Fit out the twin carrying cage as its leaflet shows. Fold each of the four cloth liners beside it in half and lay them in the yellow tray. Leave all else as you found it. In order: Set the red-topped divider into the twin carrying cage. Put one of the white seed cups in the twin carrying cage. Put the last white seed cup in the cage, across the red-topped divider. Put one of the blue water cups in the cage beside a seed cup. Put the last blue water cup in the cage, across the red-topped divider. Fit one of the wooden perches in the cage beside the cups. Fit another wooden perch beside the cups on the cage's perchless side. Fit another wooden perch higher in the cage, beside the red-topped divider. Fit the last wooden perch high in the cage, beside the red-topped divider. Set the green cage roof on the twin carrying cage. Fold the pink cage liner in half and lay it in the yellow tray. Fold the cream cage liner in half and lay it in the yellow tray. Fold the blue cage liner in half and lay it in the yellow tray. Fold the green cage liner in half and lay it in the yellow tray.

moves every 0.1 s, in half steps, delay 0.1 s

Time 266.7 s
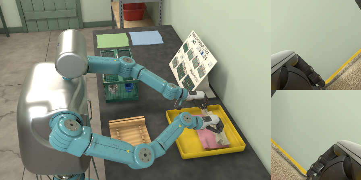C538 R598744482551585509584448516000t515538624i522551626m503546624e503717420 L592744527552585505415552490000t516465625i522449626m503451626e486701562

R477522497498500507500 L477524497500500508500
R477524497498500510500 L477524497500500508500
R479522495498500510500 L477522497500500508500
R480520497498500507500 L479522498500500508500
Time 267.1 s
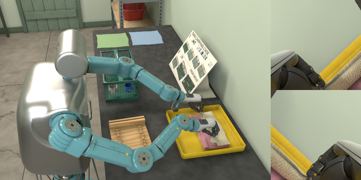C538 R594749482546588508587453516000t515538624i522551626m503546624e502719418 L587749526547588505412547490000t516465625i522449626m503451626e485702564

R480522497498500507500 L479520498498500507500
R482522498500500506500 L482520498500500506500
R483520497498500504500 L484520498
R485518495498500504500 L484520498500500503500e498502504
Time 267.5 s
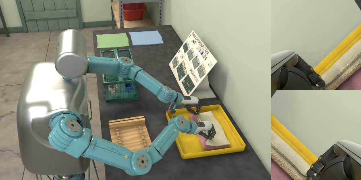C538 R590753481543590508589457516000t515538624i522551626m503546624e501721417 L583753526543590505410543490000t516465625i522449626m503451626e484703565

R486518497 L484518498498500504500
R487516498500500503500 L487514498
R489514500500500503500 L489514500500500503500
R493510498500500503500 L494508500
